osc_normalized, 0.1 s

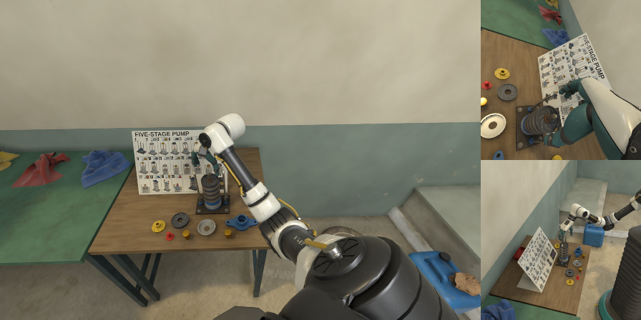R 543 -327 252, -1 0 -100, 96 27 -1, 84, tips 15 -2 124, 23 97 126, 6 96 125, -10 40 66, -21 39 60. Base. Head -42 41. Camera 55 -61 756, 57 -50 -65, -67 -75 0

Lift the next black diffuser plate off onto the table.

[0.015, -0.020, -0.100, 0.000, 0.000, 0.000, -0.75, 0.000, 0.000, 0.000, 0.000, 0.000, 0.000, 0.000, 0.000, 0.000, 0.000, 0.000, 0.000, 0.000, 0.000, 0.000, 0.000, 0.000, 0.000, 0.000, 0.000]
